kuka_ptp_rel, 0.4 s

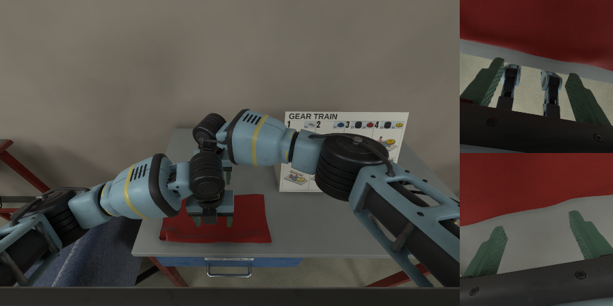R joints 89 -2 -92 61 -100 82 -116, 501 50 914, 0 0 -100, 0 100 0, 75. L joints 67 21 -74 110 61 -102 81, 358 46 915, -1 -1 -100, -1 -100 1, 75. Torso joints 501. Base. Head 0 45. Camera 116 0 1429, 71 0 -71, 0 -100 0

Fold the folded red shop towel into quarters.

R: PTP_REL {A1 -5.60, A2 -2.67, A3 -3.02, A4 -5.75, A5 -3.33, A6 -5.76, A7 -1.51}
L: PTP_REL {A1 -2.96, A2 1.45, A3 -6.14, A4 -4.12, A5 -5.30, A6 8.49, A7 -2.13}
